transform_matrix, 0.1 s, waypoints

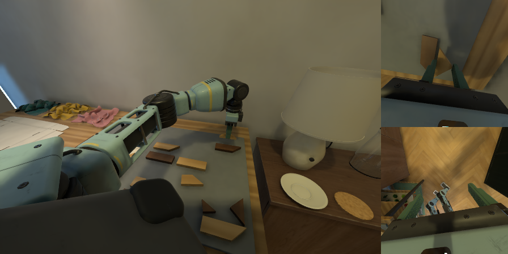R 287 -401 148, 1 -1 -100, -57 -82 0, 110. L 632 413 73, 0 1 -100, 77 64 1, 38. Base. Head 55 32. Camera 175 73 446, 49 70 -53, 82 -57 0
right matrix: 0.820 -0.572 0.010 0.287 -0.572 -0.820 -0.009 -0.401 0.014 0.001 -1.000 0.148; gripper: 0.110
left matrix: -0.640 0.768 0.000 0.632 0.768 0.640 0.012 0.413 0.009 0.008 -1.000 0.073; gripper: 0.038
base: 0.000 0.000 0.000
head: 0.961 0.559

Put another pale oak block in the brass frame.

right matrix: 0.821 -0.570 0.011 0.286 -0.570 -0.821 -0.007 -0.401 0.013 0.000 -1.000 0.148
left matrix: -0.638 0.770 0.011 0.601 0.770 0.638 0.011 0.403 0.001 0.016 -1.000 0.079; gripper: 0.028
head: 0.944 0.561
